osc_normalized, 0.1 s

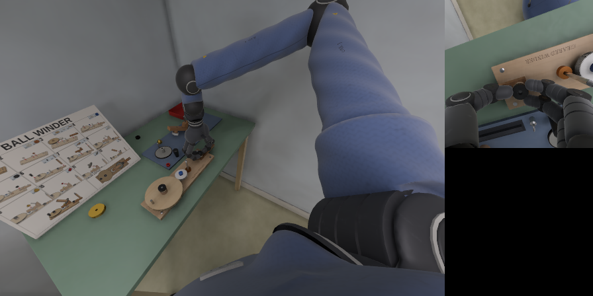R 623 -170 40, 0 1 -100, -18 98 1, 19, tips 0 -22 158, 15 20 160, -15 19 160. Base. Camera 129 -42 576, 63 -32 -70, -45 -89 0

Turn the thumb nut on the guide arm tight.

[-0.005, 0.001, 0.000, 0.001, -0.002, -0.289, 0.95, 0.000, 0.000, 0.000, 0.000, 0.000, 0.000, 0.000, 0.000, 0.000, 0.000, 0.000, 0.000]
